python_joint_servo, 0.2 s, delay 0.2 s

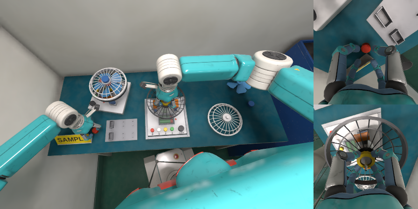R joints 63 16 -65 90 64 -95 151, 396 -7 131, -1 0 -100, 33 -94 0, 35, tips 0 -24 122, 24 0 122, 0 24 123, -24 0 122. L joints 37 63 -59 104 65 -75 124, 395 348 48, 0 1 -100, -23 -97 -1, 39, tips 0 26 123, 26 0 123, 0 -26 123, -27 0 123. Torso joints 520. Base. Camera 168 91 694, 37 -9 -93, -29 -96 -2
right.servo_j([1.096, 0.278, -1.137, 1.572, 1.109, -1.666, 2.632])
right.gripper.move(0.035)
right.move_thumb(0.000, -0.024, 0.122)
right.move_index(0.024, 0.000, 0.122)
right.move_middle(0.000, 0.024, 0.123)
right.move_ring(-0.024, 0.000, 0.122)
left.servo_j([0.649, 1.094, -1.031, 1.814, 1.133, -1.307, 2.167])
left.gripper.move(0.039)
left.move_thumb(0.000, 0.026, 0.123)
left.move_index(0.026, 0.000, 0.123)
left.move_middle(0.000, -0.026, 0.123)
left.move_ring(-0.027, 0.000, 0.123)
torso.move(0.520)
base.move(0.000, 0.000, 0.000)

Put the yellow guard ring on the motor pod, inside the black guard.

right.servo_j([1.091, 0.274, -1.124, 1.574, 1.103, -1.679, 2.678])
right.gripper.move(0.044)
right.move_thumb(0.000, -0.028, 0.122)
right.move_index(0.029, 0.000, 0.123)
right.move_middle(0.000, 0.029, 0.123)
right.move_ring(-0.029, 0.000, 0.123)
left.gripper.move(0.040)
left.move_thumb(0.000, 0.027, 0.123)
left.move_index(0.027, 0.000, 0.123)
base.move(0.000, 0.000, 0.001)
